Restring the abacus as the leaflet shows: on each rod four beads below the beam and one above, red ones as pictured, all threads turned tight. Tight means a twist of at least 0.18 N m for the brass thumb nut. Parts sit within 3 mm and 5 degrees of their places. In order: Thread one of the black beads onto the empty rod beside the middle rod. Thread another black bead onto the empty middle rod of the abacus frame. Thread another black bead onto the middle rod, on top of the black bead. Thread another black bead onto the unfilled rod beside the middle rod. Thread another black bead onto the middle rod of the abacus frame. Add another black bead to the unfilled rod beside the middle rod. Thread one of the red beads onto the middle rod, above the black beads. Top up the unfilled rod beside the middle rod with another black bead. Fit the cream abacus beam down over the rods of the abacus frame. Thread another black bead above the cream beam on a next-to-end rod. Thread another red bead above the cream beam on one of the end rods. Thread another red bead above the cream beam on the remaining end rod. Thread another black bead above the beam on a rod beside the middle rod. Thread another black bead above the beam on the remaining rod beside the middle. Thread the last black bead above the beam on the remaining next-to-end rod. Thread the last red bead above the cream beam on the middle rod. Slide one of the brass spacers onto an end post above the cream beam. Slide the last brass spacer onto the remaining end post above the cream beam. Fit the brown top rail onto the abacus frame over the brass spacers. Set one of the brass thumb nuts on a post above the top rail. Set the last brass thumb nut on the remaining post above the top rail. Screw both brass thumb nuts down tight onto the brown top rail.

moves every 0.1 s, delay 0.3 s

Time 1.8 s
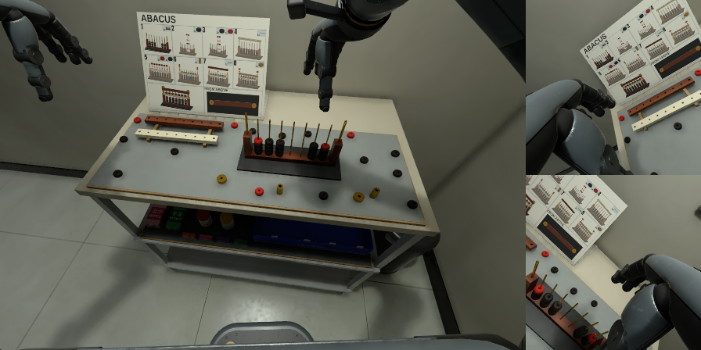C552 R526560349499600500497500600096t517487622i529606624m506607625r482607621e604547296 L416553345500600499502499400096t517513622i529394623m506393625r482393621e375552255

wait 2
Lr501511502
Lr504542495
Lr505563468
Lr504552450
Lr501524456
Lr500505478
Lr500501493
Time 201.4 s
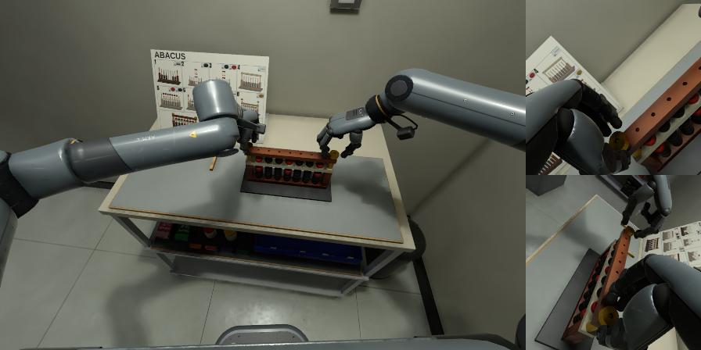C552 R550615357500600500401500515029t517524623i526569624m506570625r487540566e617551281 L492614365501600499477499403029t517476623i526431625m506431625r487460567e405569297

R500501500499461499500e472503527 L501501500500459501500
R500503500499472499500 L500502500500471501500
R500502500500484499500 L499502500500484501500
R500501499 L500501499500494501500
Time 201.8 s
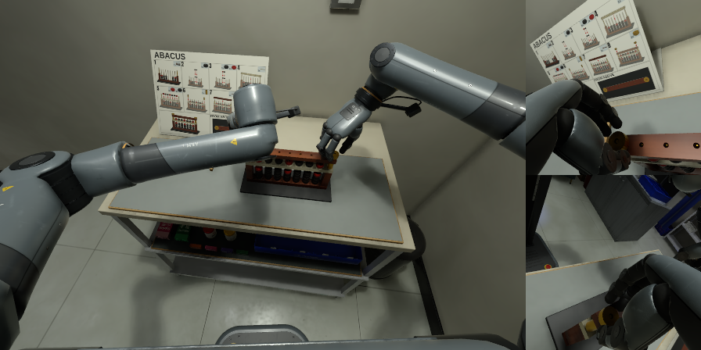C552 R550615357499600501414500448029t517524623i526569624m506570625r487540566e606556294 L492614366501600500548499412029t517476623i526431625m506431625r487460567e421574303

R500499499500499499500
hold
Ri500501500m500499500 Li500501500m500502499
Rt500504500i500496500m500495500 Lt499496500i499505500m500506499
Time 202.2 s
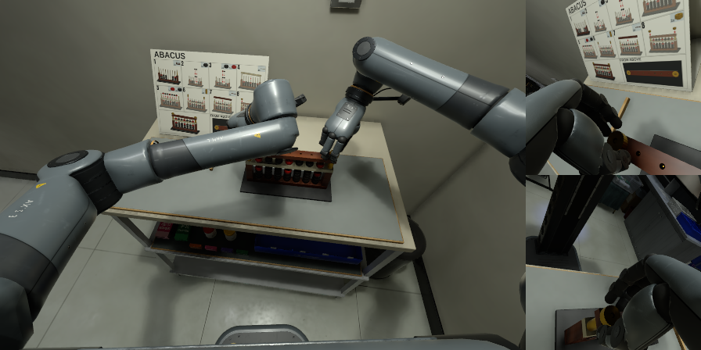C552 R550615358499600500432500427029t517524623i526569624m506570625r487540566e600556299 L492615366501600500571500429029t517476623i526431625m506431625r487460567e429576305

R500500500500501500500
Rt500504500m500495500 L500500500500501500500t500496500i499506500m500505500
R500500499500501500500t500503500i500496500 Lt500497500i499506500m500499500
R500500499500503500500t500503500i500496500m500500499 L500500500499503500500t500497500i499506500
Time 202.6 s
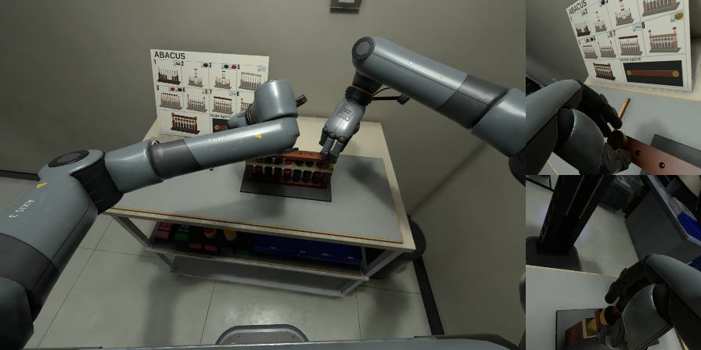C552 R550615358500600500432500427027t517525623i526569624m506568625r487540566e600556299 L492615366500600500571500429026t517475623i525432625m506433624r487460567e429576305

R500500500500505500500t500498500i500496500 L500500500499505500500t500498499i500502499m500502499
R500500500500509500500i500496500 L500500499500510500500t501494498i500503498m500505499r500500498
R500500500500515500500t500503500i500499500m500498500e510495492 L500500499500515500500t501495499m500504499r500500497
R500500499500522500500t501508498i500498499m500496499r500500498 L500500499500521500500t500497500m500502500
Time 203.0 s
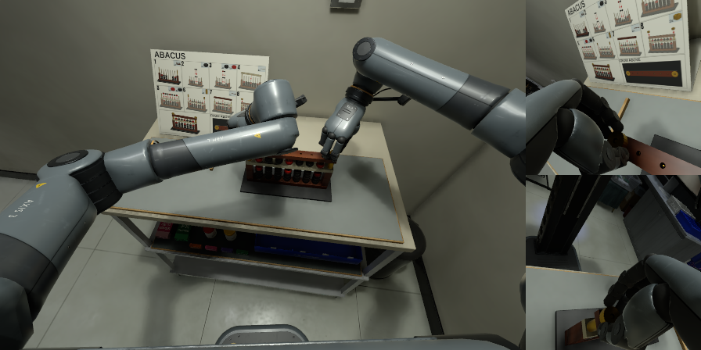C552 R550615357500600500430500429020t517528624i525563624m506565625r487540566e601556299 L492615366500600500569500428020t517472624i525437626m506434625r487460567e429576305

R500500500500528501500t501512498i500497499m500494499r500500497 L500500499500528500500t499496499r500500497
R500500500500531501500t501509498m500495499 L500499499500531500500t499495499i500504499m500503499r500500497e471491492
R500500500500532501500t501506499m500496499r500500497 L499500499500532500500t499494498i500505499r500500497
R499500500500532500500r500500497 L499500499500532500500t500493498m500504498r500500497
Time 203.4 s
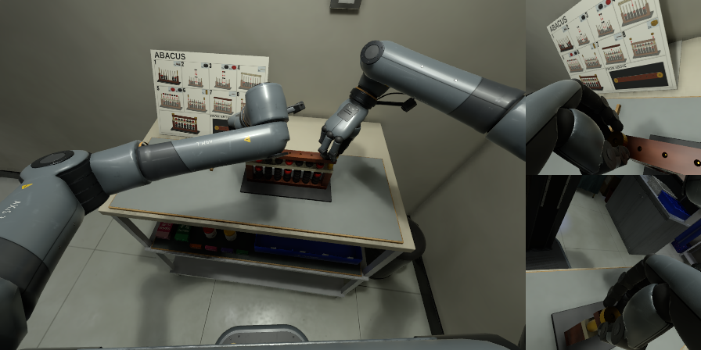C552 R550616357501600500416500445019t516529624i525562625m506565624r487540566e605555295 L492615366500600500552500414019t518471623i525436625m506436624r487460564e423575304

R499500500500532500500e518486478 L499500500500532500500t500492498i500506499r500500497
R500500500501531501500t502507498m500495498r500500497 L499500500500532499500
R500500501501532501500t502506498m500496498 L499499500500532499500t499492498m500504499r500499498
R500500501500532500500r500501497 L499499500500532500500e483487492
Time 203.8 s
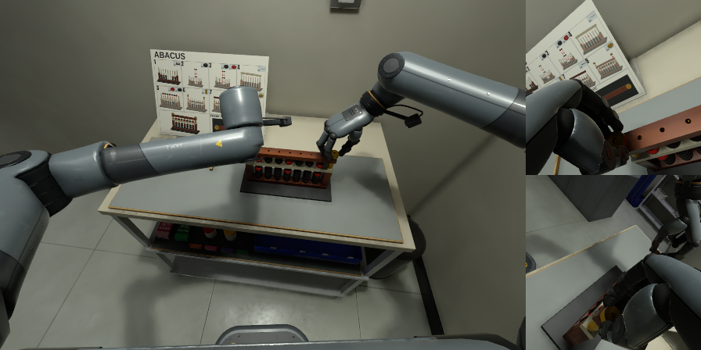C552 R549615357500600499401500490018t516529623i525562625m506565625r487540562e613553286 L492615365499600500507500400018t517471623i525436625m506436624r487460560e411571300

R500500501500532500500t502507499 L499500500500532500500
R500500501501532501500m500495499r500501498 L498500501499532500500i500506498r500499499
R500500501501532501500t503509498i500496498r500501499 L498500501499532500500
R500500501500532501500m500495498r500501499 L499500501500532500500
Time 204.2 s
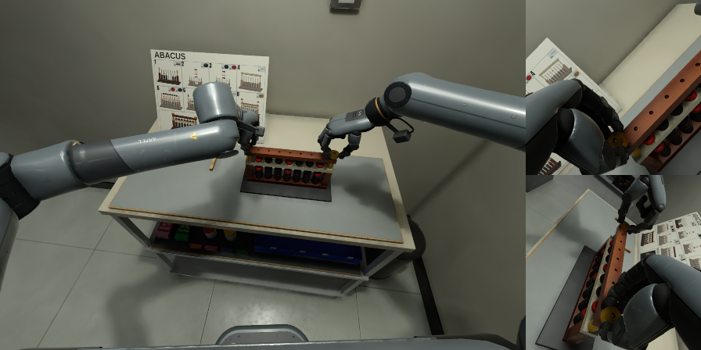C552 R549616357501600499407501536018t516529623i525562625m506565624r487541559e619547278 L492615365500600500460500408018t518470623i525436625m506436624r487459558e403567296

R500500502500533500500i500497499m500494498r500501499 L499500501500532500500
R501500503500533500500 L499500501499532500500
R501500502500533500500 L500500500499532500500t499493498i499509497r500499499
R501500501500532500500 L500500499499532500500
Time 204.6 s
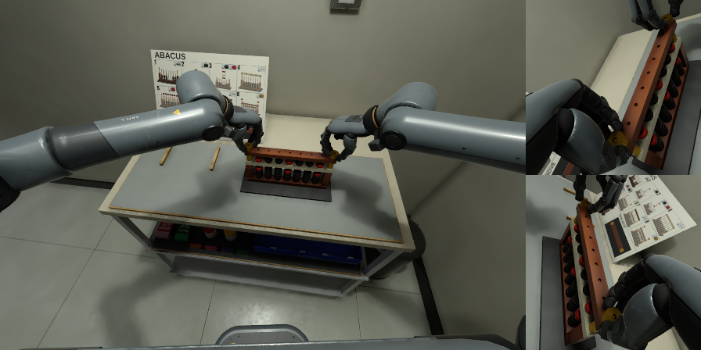C552 R549616357500600500434500575016t517530623i525561624m506565625r487542557e622545273 L491615365500600500422500437018t518470623i525435625m506436624r487458557e401562296

R501500501500532500500 L500500499499533500500t498495499m500501500
R500500501501533500500e492512515 L500500499500533500500t498494498m500501499
R501500501501533500500 L499500499500533501500
R501500501500532500500t505510498 L499500498500532501500t498493498
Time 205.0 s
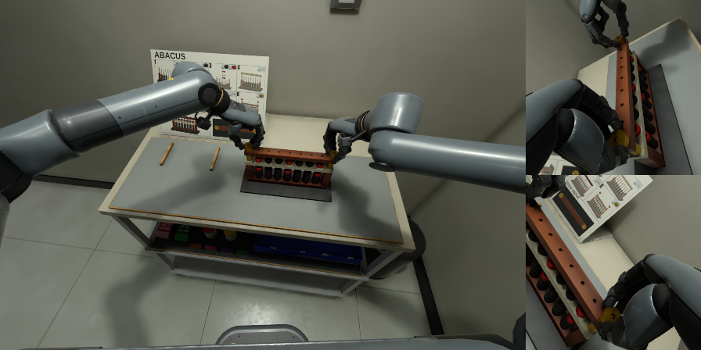C552 R549615358500600499476501597017t515529623i525561624m506565625r486543556e621549274 L491615366500600500402500479017t518470623i525435625m506438624r486457556e405561299

R502500501499533500500 L500499498499533501500
R503500500499533500500 L499499498499533501500
R502500500500532499500 L499499499500533501500t499495499i500507499
R501500500500532499500e480511522 L499500500500532501500t499496499m500501500r500500501e539490512
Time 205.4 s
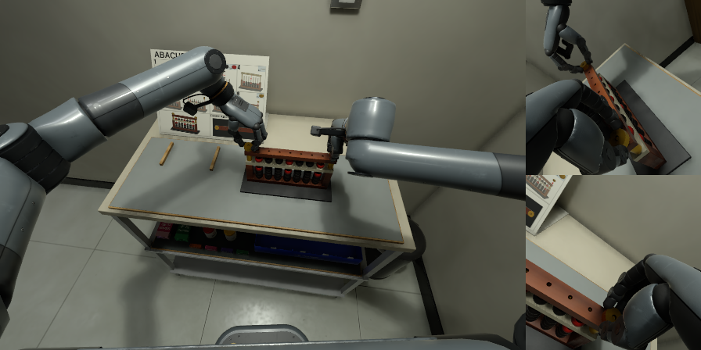C552 R548615358499600500524500597016t517529623i525560624m506564625r486543556e617555280 L491615366501600501404501527017t517470623i525434625m506438624r486457556e416562304

R500501501500533500500 L500500501500532501500m500502500
R501501500499527500500 L500500501500527501500
R502500499499519499500e487502512 L499501500500520501500t500494499m500503499
R502500499499511499500t502511497m500494497 L499500500501511501500i500506498
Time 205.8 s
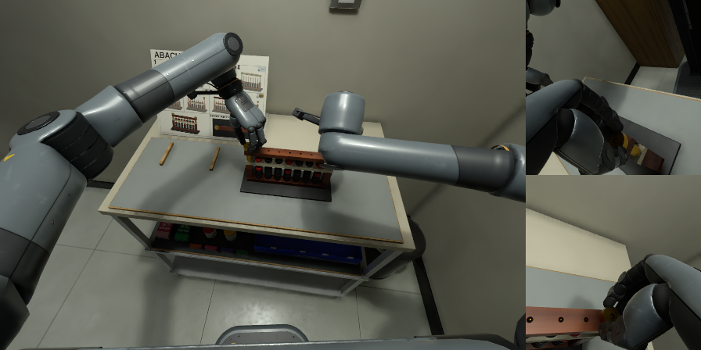C552 R549615359499600500567500575017t516529623i525561624m506564624r486543556e609561290 L491615366501600500428501569017t516470623i525436625m506437624r486457556e432560310

R501500498500505500500 L500500500501504501500t499493498i500507498m500505498
hold
hold
Rt501509497m500495498 Li500506498
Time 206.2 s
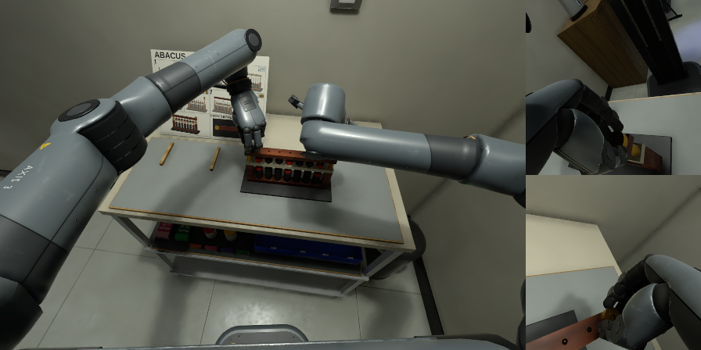C552 R549615359500600500586500551016t518530623i525561624m506564624r486543556e603563295 L491615366500600500452501588018t517470623i525436625m506436625r486457557e444558312

R501501499499499500500t500504499i500498499m500498499 L500500500500499500500t499497499i500503499m500502499
R501501499499498500500t500500501i500501500m500501500 L500500500500497500500t500501500i500499500m500499500
R500499499500494500500t500499500 L500499500500491500500
R500498499500489500500t500499500i500502500m500502500 L500498500500483500500t500502500i500498500m500498500
R500499499500483500500t500499499i500502500m500503500e512490491 L500499500501470500500t500502500i500498500m500498500
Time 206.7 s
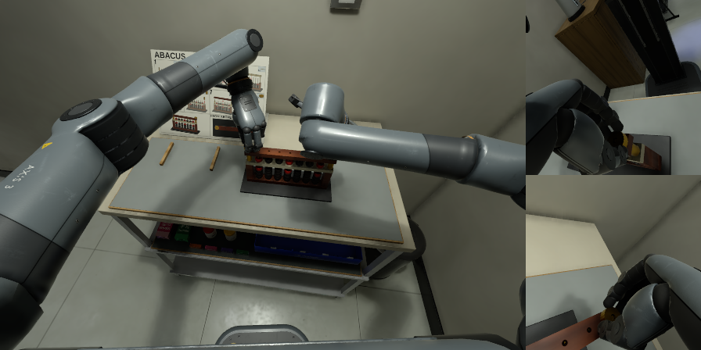C552 R549615359500600500587500550017t518529623i525562624m506564624r486543556e603564296 L491615366500600500452500588018t517470623i525436625m506436624r486457557e444558312

R500500499500477500500t500498499i500503500m500504500 L500499499501458499500t500503500i500497500m500497500e445506489
R499499498500474500500t499497499i500503500m500502500 L499499498500452499500t500502500i500497500
R499499498500473500500t499498500 L499499498500452499500t500501500
R500500499500473500500i500503500r500499502 L501500499501452499500
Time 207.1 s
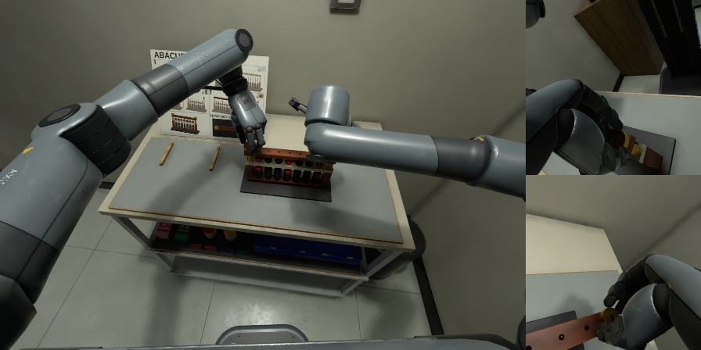C552 R549615359500600500578500562022t519526624i525564624m506566624r486543556e606561293 L491615366499600500431499572022t517472623i525433625m506433625r486457557e434560310

R500500499500474500500m500501500r500499505 L502500499501453499500t500501501i500499500r500501504
R500500499500475500500t499500500r500498506 L501500499501454498500t500502501r500501505
R500500499500475500500i500501500r500498506 L501500499501455498500r500501505
R500500499500476501500r500499505 L501500498500456499500r500501505e484505487
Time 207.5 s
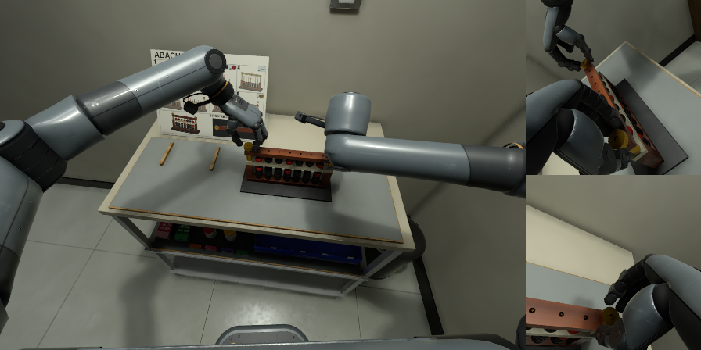C552 R549615359500600500549500587027t518524623i525567624m506568624r486542557e613557286 L490615366498600500400498510027t517474623i526431625m506431625r486457557e412561303

R500500499500476501500r500500504 L502500498500455499500r500501505
R500499499500475500500e509486487 L503500500501453499500
R500499499500474500500 L503500500502453500500e510520502
R501500500500474501500 L502500500501452500500
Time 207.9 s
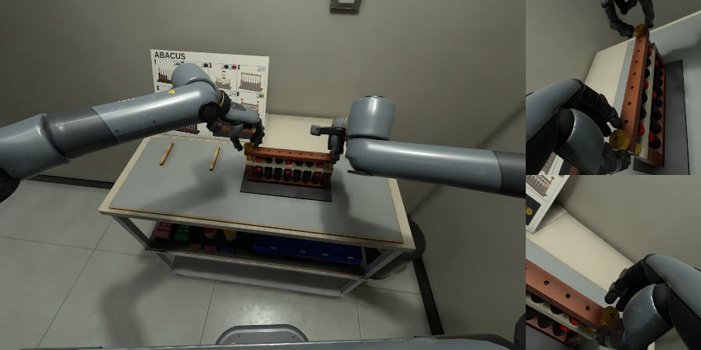C552 R549615358500600500514500599029t517524623i526569624m506569624r487540564e618553279 L491615365499600499416499445029t517476624i526430625m506431625r487459563e402560296

R501500500500475501500 L501500501501452499500
R501500500500475500500 L502499501501452500500
R501500500500474500500 L502500500501452501500e536507518
R501500500500474500500 L501500501501452501500e540502519
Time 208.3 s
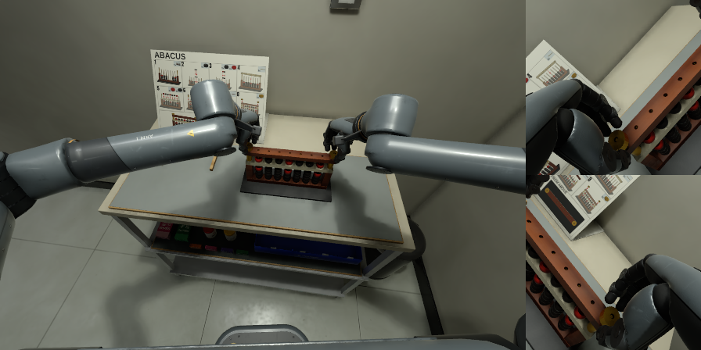C552 R549615358500600500475500597029t517524623i526569624m506569624r487540566e621548274 L491615365500600499471499404029t517476624i526430625m506431625r487459566e405568296

R501500499500475500500 L501500501500452501500
R501501500500480500500 L501501500500460501500
R500502500500486500500 L501503500500473501500e526500507
R499503500500492500500 L500503500500485501500
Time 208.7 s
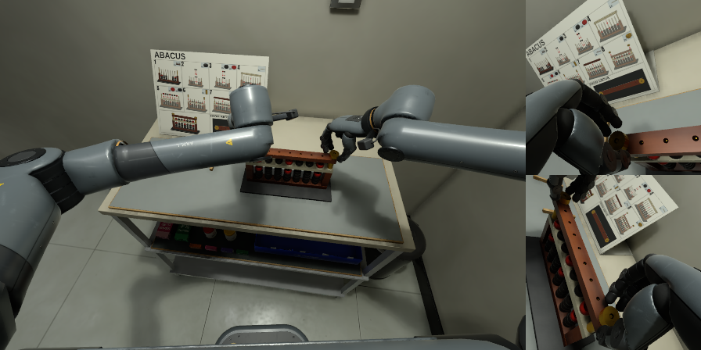C552 R549615357500600500440500580029t517524623i526569624m506569624r487540566e621544273 L491615366501600500541500409029t517476624i526430625m506431625r487459566e419572303

R499503500 L499502500
R499502499500499500500 L500503499
R500501499i500501501m500500501
hold
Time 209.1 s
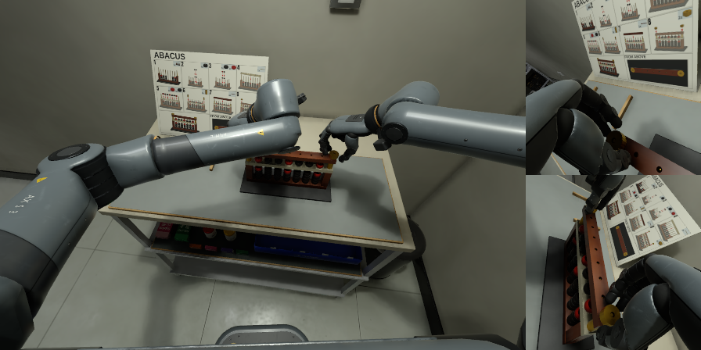C552 R549616358500600500424500565029t517524623i526569624m506569624r487540566e620543274 L492616366500600500576500435029t517476624i526430625m506431625r487459566e430574306

Lt499501500
Rt500501500i500499500m500499500 Lt499499500i500503500m500501500
Rt500504500i500495500m500494500 Lt499495500i499507500m500505500
R500500500500501499500 L499500500500501500500
R501500500500502499500t500504500i499494500m500494500 Li499507500m500505500
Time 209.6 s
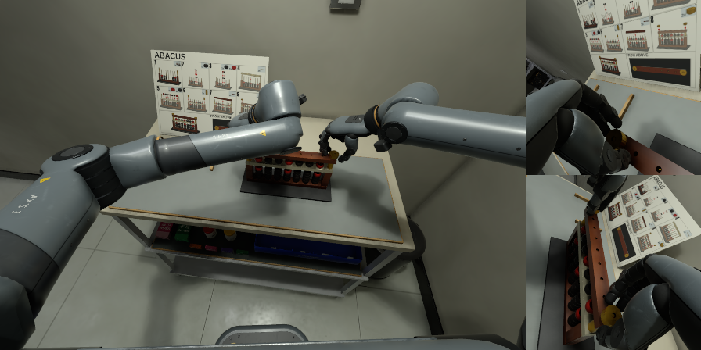C552 R549616358499600500423499564029t517524623i525569625m506569625r487540566e621544275 L492616366500600500577500436028t517475624i526430625m506431625r487459566e431574306

Rt500504501i499494500 L500499500500502500500t500495500i500502500m500499500
R500500499500502500500t499500500i500498500m500498499 L500499500500503500500t501492498i500506498m500504498
R500500499499503500500t501512497i499493498m500493497r500500499 L500500500500503500500t502481494i499511496m500509496r500500498
R500500500499507500500t503524491i499488495m500487494r500500497 L500500499500506500500t503471488i499517494m500515494r500500497
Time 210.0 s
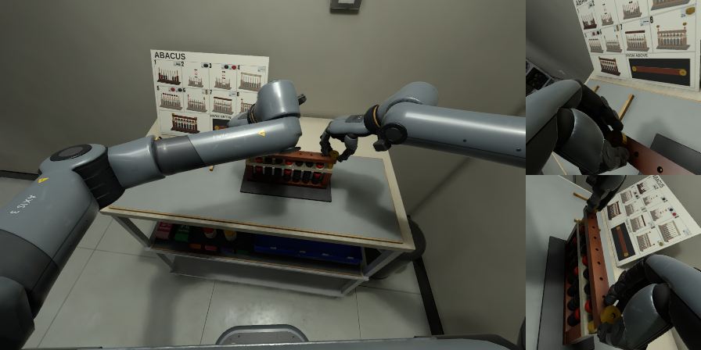C552 R549616357500600500424500565021t517527623i525565625m506564625r487540566e621543274 L492616366500600500576500435020t517472624i525436625m506435625r487459566e431574306

R500500500500511500500t504530487i499484493m500484492 L500499499500511500500t504469487i499517494m500514494
R500499500501513500500i499485494m500485493r500500497 L500499500500514500500i499518493m500515494r500500497
R500499500501514500500t506530488i499484495m500483493r500500497 L500499500500514500500t503470487r500500497e486494498
R500499501500515500500 L500499500500515500500
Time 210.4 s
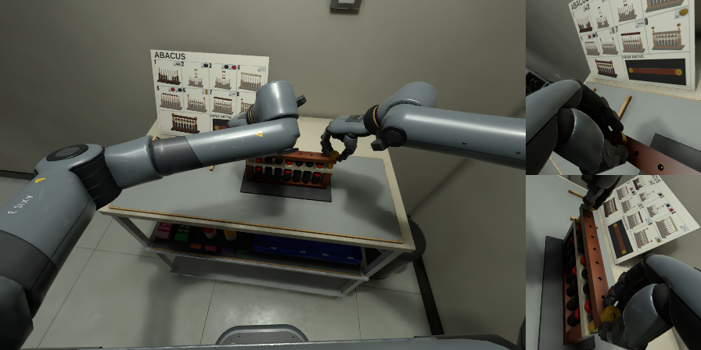C552 R549616357500600499428500569017t516529623i525562625m506563625r487540565e621544274 L492616366500600500572500431016t517469623i525437625m506436624r487459565e429574306

R500499501500515500500r500500497 L500499500500515500500t501470487r500500497
R500500500500515500500 L500499500500515500500
R501500500500516500500t509531488i499485494m500483492r500501497 L500499500500515500500
R501500501500516500500 L500499500500515500500t498470487r500499498
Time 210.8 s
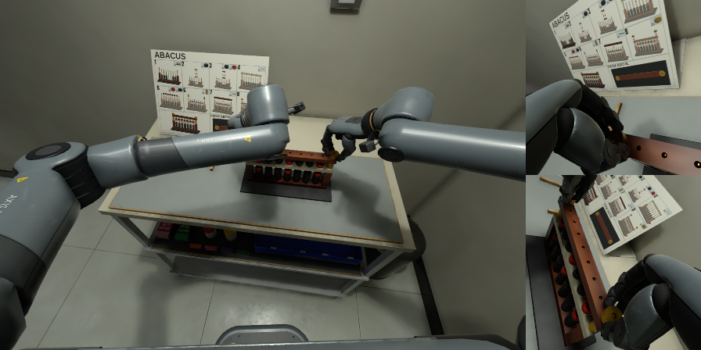C552 R549616358500600500444500583016t513529623i525561625m506563625r487540561e622545273 L492616366500600500556500417015t520469623i525437625m506437624r487459561e423572305

R501500500500515500500 L500499500500516500500
R501500500500515500500r500501498e498502504 L500499500500515500500e486492496
R502500501500514500500 L500499500500514500500t497470487m500513494r500499498
R503500500500510500500 L500499500500510500500
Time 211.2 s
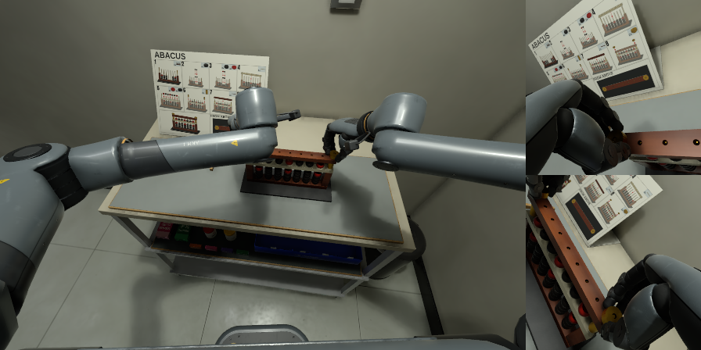C552 R549616358500600500464500593016t514529623i525560624m506563625r487541558e622547273 L492616365500600500537500407014t521469623i525437625m506438624r487459559e418571303

hold
Lt495470487
Ri499489496m500481491r500501500
Rt505527490i499490496m500483492 Lt498474489i499516494m500511495
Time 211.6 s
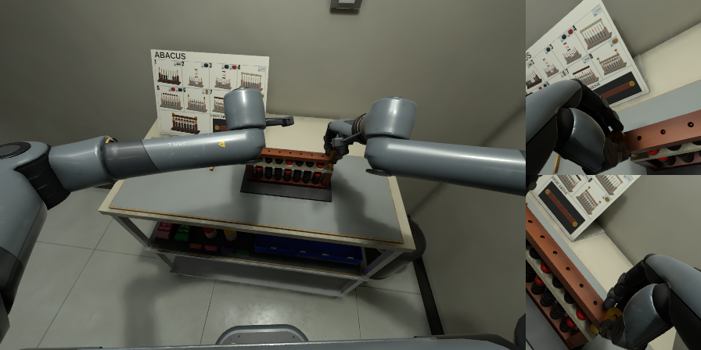C552 R548616358499600501481499598014t517531623i525559624m506563625r487542556e621549275 L492616365500600500518500402014t521469623i525437625m506438624r486458556e413569301

R503499500499500499500t502513496i500495498m500492497 L499499500500500500500t497487496i499507498m500505498
R503499500499499499500t500499500i500500499m500500501r500499500 L500498500500499500500t500501500i500499500m500499500
Rt500499500i500501500m500501500 L500498500500499500500
R503498500500499500500t500499500i500501500m500501500 L500497500500499500500t499501500i500499500m500498500
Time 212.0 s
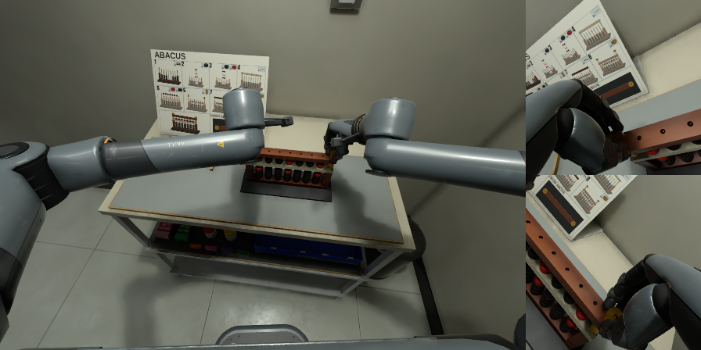C552 R548616358499600501482499598014t517531623i525559624m506564625r486543556e621549275 L492616365500600500518500402014t522469623i525437625m506438624r486457556e413569301

R502499499500498500500t500499500i500502500m500502499 L500498499500498500500t499501500i500498500m500498500
R502501499500497500500t500497500i500503500m500504500 L500501499500498500500t499503500i500496500m500496500
R501502499t500495500i501507500m500505499r500499504 Lt497505500i500495500m500495500r500501505
Rt500496500i501508500m500503499r500498506 L500501500500499500500t496504500
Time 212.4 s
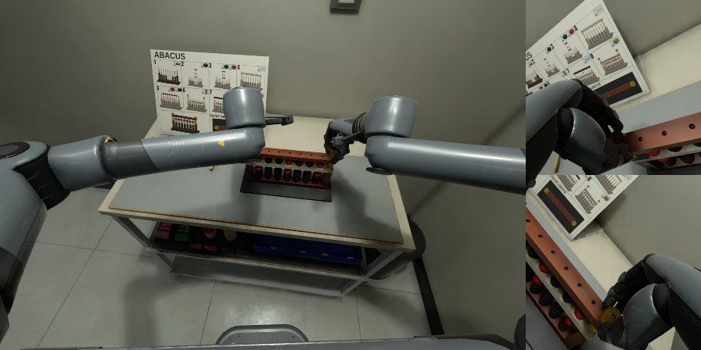C552 R548616358500600500480500598019t517528623i525562624m506565626r487542556e621548275 L491615366500600500520500402019t522472624i525435625m506436624r486457556e413568301

Rt500498500r500498506 Lr500501505
Ri500502500r500500506 Lr500501505
Lt499500500r500501505
Ri500499500r500500503 Lr500501504
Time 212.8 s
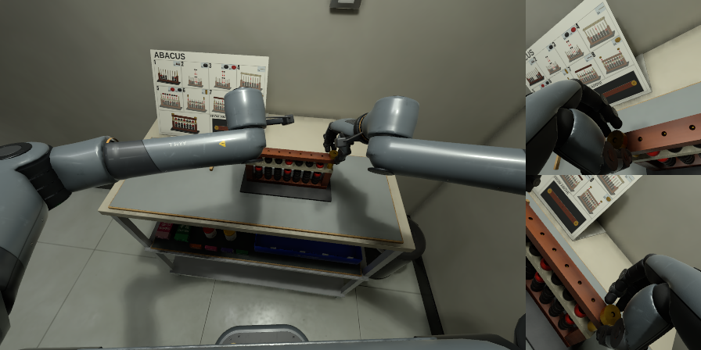C552 R549616358500600500478500598030t517524623i526569624m506570625r487540561e621548274 L491616366500600500522500403028t519476624i526430625m506431624r487459560e414569302

hold
R499500500r500500501 Lr500500501
Rt500501500
hold
hold
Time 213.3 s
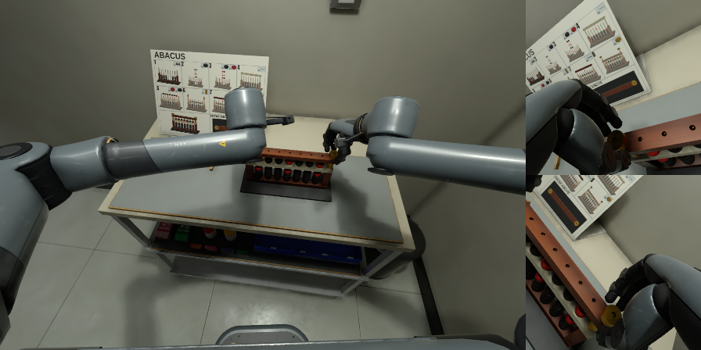C552 R549616358500600500478500598030t517523623i526570624m506570624r487540566e621548274 L491616366500600500522500403029t517476624i526430625m506431624r487460566e414569302

Rt500503500i500498500m500496500 L500500500500501500500t500495500i499506500m500503501
R500499500500501500500t500504500i500497500m500495500 L501500500i499507500m500504501
Rt500504500i500497500 L500500499500501500500t500495500i499507500m500505500
R500500500500502500500t500504500i500497500m500495500 L500500499500502500500t499500500i499507500m500506500
R500500500500503500500t500503500i500497500m500495500 L500500500500503500500i500502499m500506499
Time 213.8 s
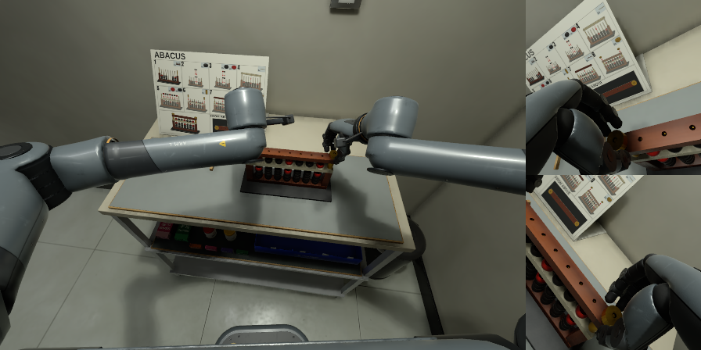C552 R549616358500600500478500598028t517525623i526570624m506569624r487540567e621548274 L491616366500600500522500402027t517475624i525431625m506431625r487460566e414569302

R500500500500504500500t500498500i500497500m500501500 L500500500500504500500t500498499i500504498m500501499
R500500500500507500500i500497501m500501500 L500500499500508500500t501485496i499509497m500505497r500500499
R500500500500511500500t500499500i500497501 L500500499500511500500t503474491i499514495m500509495r500500497
R500500500500514500500i500496500 L500499499500513500500t502476492
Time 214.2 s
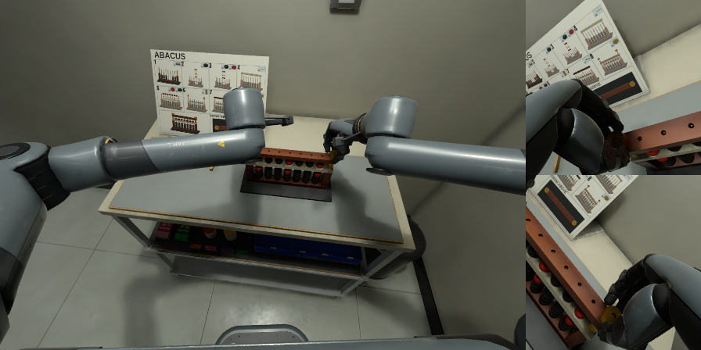C552 R549616358500600500481500598021t517528624i525566624m506564625r487540567e621549274 L491616366500600500519500402020t517474624i525437626m506437625r487460566e413569301

R499500500500515500500i499493499 L500499499500515500500i499515495r500500497
R500500500500515500500t501506499i500496499m500496499 L500499500500515500500r500500497
R500500499500515500500t502517495i499491497m500491496r500500498 L500499500500515500500t502475491i499517494m500510496
R501500499500515500500t502519494i499491496m500490496r500500497 L500499499500515500500t501472490i498518494m500510496r500500497
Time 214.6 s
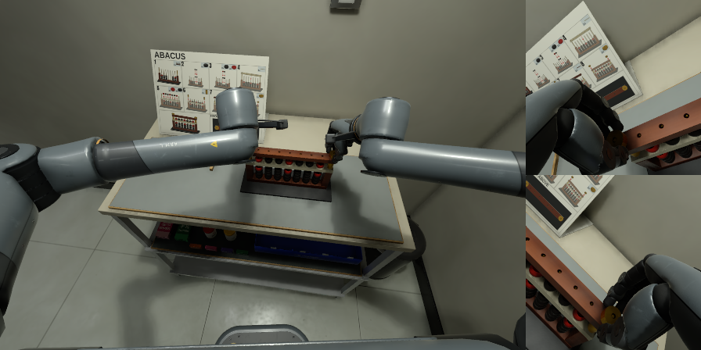C552 R549616358500600500496500600021t517526624i525562625m506566625r487540567e620551276 L491616365500600500504500400016t517470623i525437625m506438624r487460564e410568300

R501499500500514500500t502520494i499489496m500490496 L500499499500515500500t501469487i498520493m500511495
R501499500500515499500t503522492i499488495m500488495r500500497 L500499500500515500500t499470488r500499497e491492496
R501499500500515499500t505525491i499487495m500487494r500500497e492502512 L501499500500515500500
R502499500500514500500t506528489i499486494m500485493 L501499500500515500500r500499498
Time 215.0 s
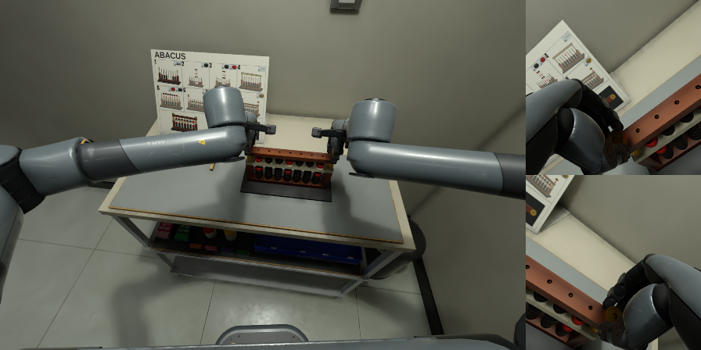C552 R548616358499600500519500598017t516529623i525560625m506564625r487540565e618554280 L491616365500600500482500402015t520469623i525437625m506439624r487460561e406567298

R503499499500513500500t505528489m500484493r500500497 L500499499500513500500
R504499499500509500500t504528489i499487495m500482492 L501499499500509500500
Ri499487495r500501497 L502499499t496471487i498521492m500509496r500499499
R504499498
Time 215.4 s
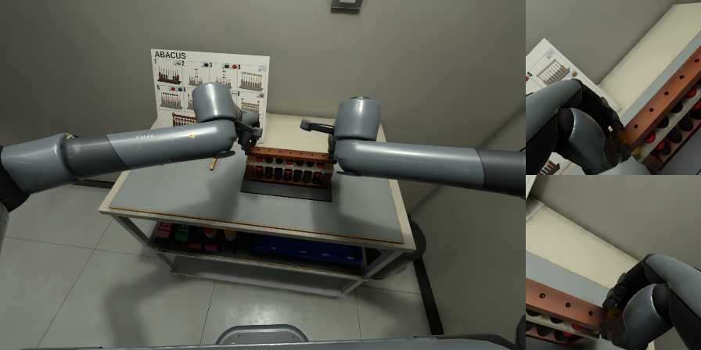C552 R548616358500600500539500592013t517531622i524557623m506565625r487540561e615555284 L491616365500600500461500408014t521469623i525437625m506440623r487459558e403564296

hold
Rt503521492i499490496m500486494 Lt497478492i499516495m500507497
Rt501507498i500497499m500495498 L502499499500500500500t498492498i500506499m500502499
R504498498499499500500t500499500i500501500m500501500r500500501 L502498498t500501500i500499500m500499500
